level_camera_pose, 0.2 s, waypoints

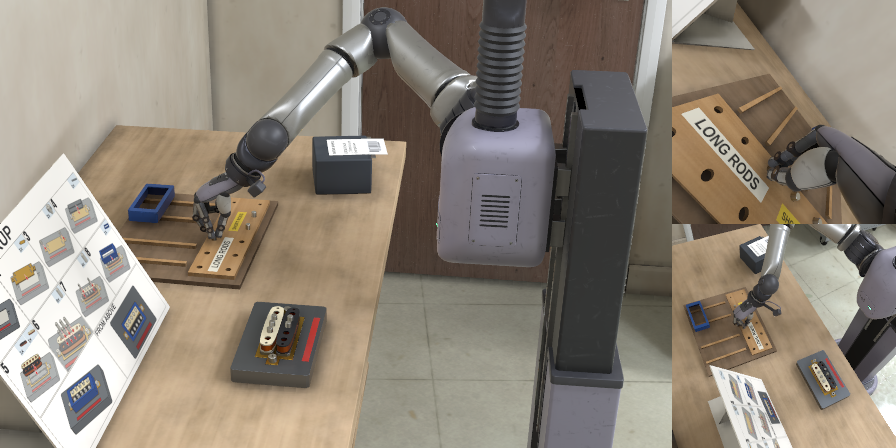R -209 927 1750, 0 100 0, -99 0 13, 0, tips 12 32 105, 20 42 106, 5 47 105, -9 34 51. Base. Camera 1809, 0 46 89, 100 -1 0
R448732687500600500401500513000t500500500i500500500m500500500r500500500 B500500500

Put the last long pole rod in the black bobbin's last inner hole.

R448726687500600500401500512000t501508497i500500499m500496498 B501500500
